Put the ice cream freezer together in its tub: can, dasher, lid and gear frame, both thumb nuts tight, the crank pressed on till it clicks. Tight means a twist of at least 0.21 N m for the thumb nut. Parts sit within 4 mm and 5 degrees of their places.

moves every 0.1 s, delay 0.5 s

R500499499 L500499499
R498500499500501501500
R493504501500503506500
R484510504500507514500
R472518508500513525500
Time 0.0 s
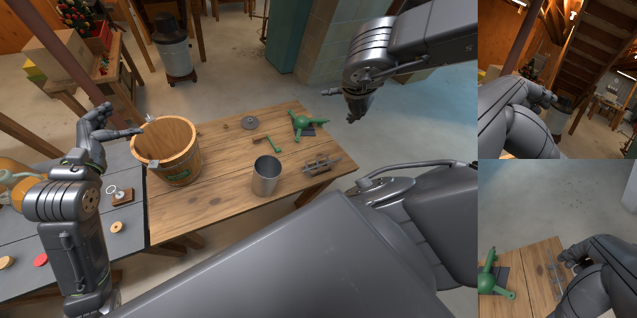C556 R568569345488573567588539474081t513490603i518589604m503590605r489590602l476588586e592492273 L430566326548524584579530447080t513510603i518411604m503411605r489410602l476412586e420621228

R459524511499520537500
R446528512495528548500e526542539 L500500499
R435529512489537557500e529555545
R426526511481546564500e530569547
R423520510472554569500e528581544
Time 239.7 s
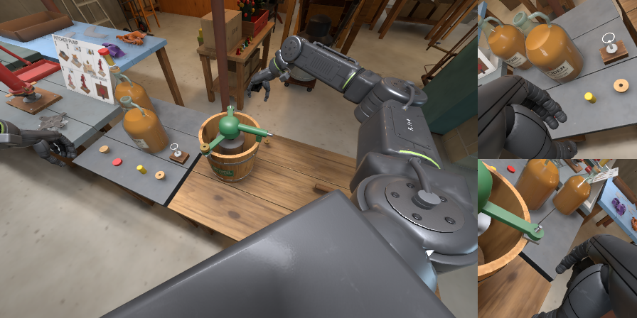C556 R522603397500600499408500540035t513507605i512572605m505536563r492534556l482533550e584560327 L376595317503597477500477403022t513479605i518444606m504443606r489443603l477441592e375538230

R515569490501525500500
R513569488501524500500
R512566488501523500500
R511561488501521500500
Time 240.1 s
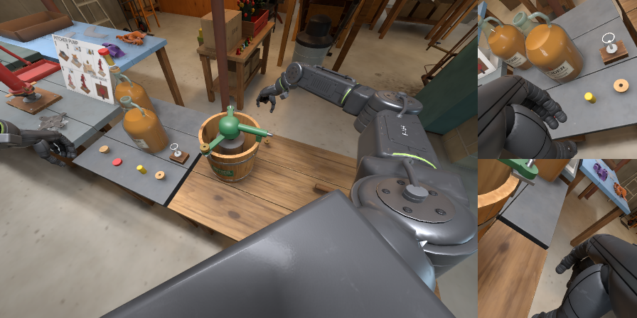C556 R531623401500600499421500561035t513507605i512572605m505536563r492534556l482533550e586566324 L376595317503597477500477403022t513479605i518444606m504443606r489443603l477441592e375538230

R508549490501517500500
R506536492501513500500
R502521495
R501510497
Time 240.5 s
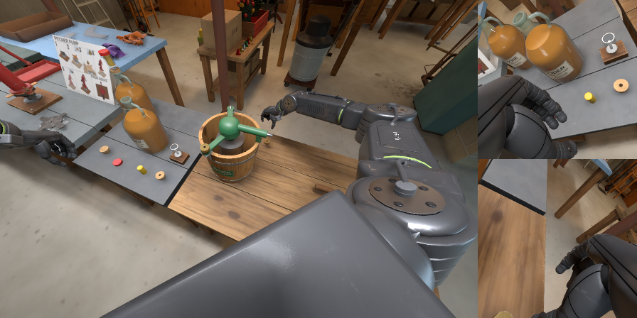C556 R536646398500600499440501580035t513507605i512572605m505536563r492534556l482533550e587572322 L376596317503597477500477403022t513479605i518444606m504443606r489443603l477441592e375539230

hold
hold
hold
hold
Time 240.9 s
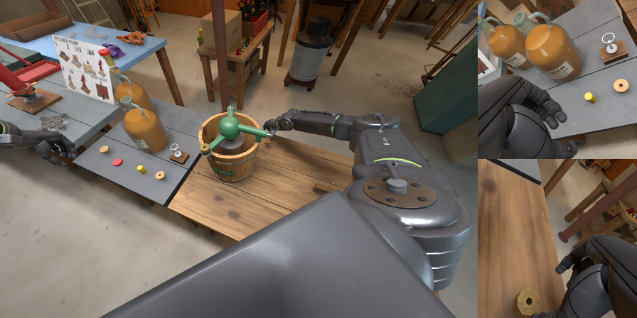C556 R539659396500600500454500589035t513507605i512572605m505536563r492534556l482533550e585578321 L376596317503597477500477403022t513479605i518444606m504443606r489443603l477441592e375539230

hold
hold
R499498498
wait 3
R500508499
R500516499499500501500
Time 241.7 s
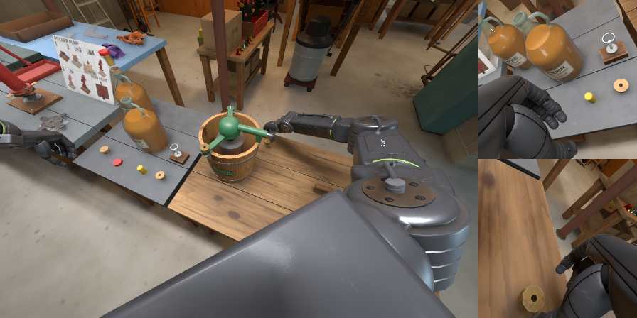C556 R539660396500600500455500589035t513507605i512572605m505536563r492534556l482533550e585578321 L376596317503597477500477403022t513479605i518444606m504443606r489443603l477441592e375539230

R500522499
R501523499
R500521498
R501517499
R500511499
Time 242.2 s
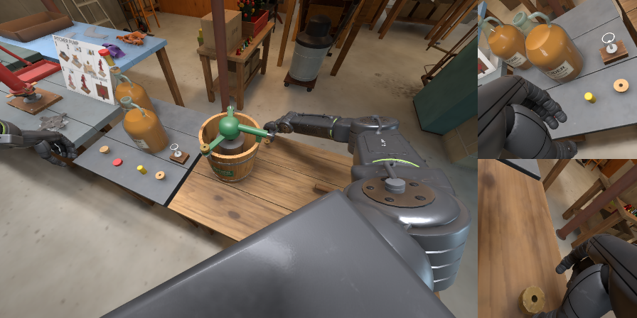C556 R538661396500600500455500589035t513507605i512572605m505536563r492534556l482533550e584579321 L376596317503597477500477403022t513479605i518444606m504443606r489443603l477441592e375539230

R500506499
hold
hold
hold
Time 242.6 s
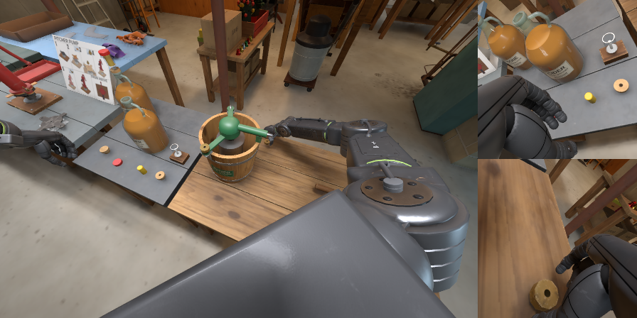C556 R538669396499600499455501589035t513507605i512572605m505536563r492534556l482533550e580583322 L376596317503597477500477403022t513479605i518444606m504443606r489443603l477441592e375539230

Rt499502500i500498500
Rt499504500i500496500
Rt500504500i500496500
Rt500503500i500495500
